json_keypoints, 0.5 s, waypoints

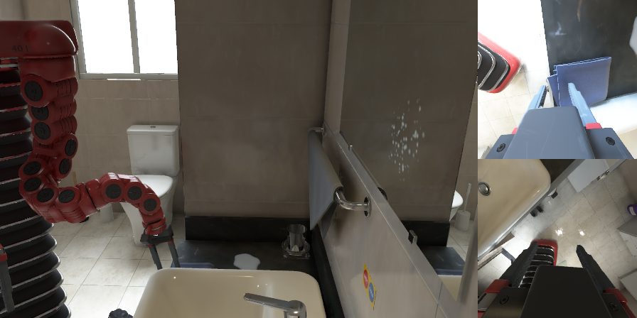R 654 -169 1169, 0 0 -100, 0 -100 0, 80. L 382 352 884, 15 15 -98, 69 69 22, 45. Camera 1330 -220 1626, -70 64 -33, 67 74 0
{"right": {"points": [654.2, -169.5, 1289.0, 654.0, -119.3, 1169.0, 654.0, -219.3, 1168.9]}, "left": {"points": [364.0, 333.8, 1001.0, 404.7, 374.6, 890.8, 359.7, 329.8, 876.8]}}

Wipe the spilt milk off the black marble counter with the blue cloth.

{"right": {"points": [654.3, -169.3, 1288.9, 654.2, -119.2, 1168.9, 654.2, -219.2, 1168.8]}, "left": {"points": [366.6, 334.9, 985.8, 401.8, 370.3, 874.0, 368.7, 337.1, 863.4]}}
